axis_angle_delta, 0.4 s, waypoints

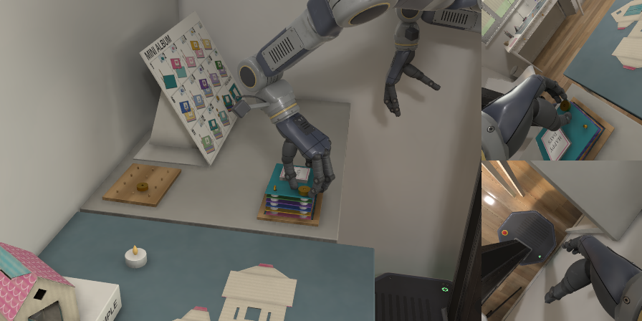R 103 -169 878, -65 4 -76, 76 7 -64, 96, tips 15 -12 123, 21 106 124, 4 106 125, -13 107 122, -28 104 102. L 343 335 871, -2 1 -100, 91 -42 -2, 28, tips 16 -26 124, 24 -69 125, 6 -68 125, -9 -40 64, -21 -39 57. Base. Camera 273 1249 1401, 19 -87 -46, -98 -21 0

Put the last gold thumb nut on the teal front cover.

right position: 0.0 0.0 0.0; rotation: -0.42 -0.91 0.00 0.1
left position: 0.0 0.1 0.2; rotation: 0.00 0.00 1.00 34.4; gripper: 2.9; thumb: -0.1 0.1 0.0; index: 0.0 -0.1 0.0; middle: 0.0 -0.1 0.0; ring: -0.1 0.0 0.2; little: 0.0 0.0 0.2
base: 0.0 0.0 0.0
